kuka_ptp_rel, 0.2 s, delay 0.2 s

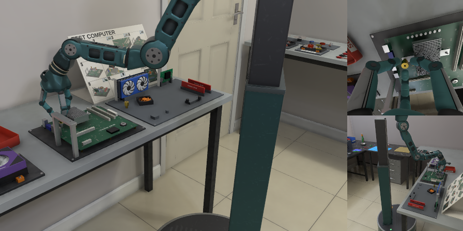R joints -10 20 78 7 -58 169, 553 96 67, 0 0 -100, -94 -33 0, 27, tips 0 -22 152, 19 11 153, -19 11 153. Torso joints 777. Base. Camera -83 1042 579, 21 -88 -43, -97 -25 2

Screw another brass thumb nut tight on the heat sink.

PTP_REL {A1 4.80, A2 -10.67, A3 12.12, A4 5.62, A5 8.05, A6 -8.60}
GRIP(27.9)
SET_index({index_x -2.0, index_y -1.5, index_z -1.0})
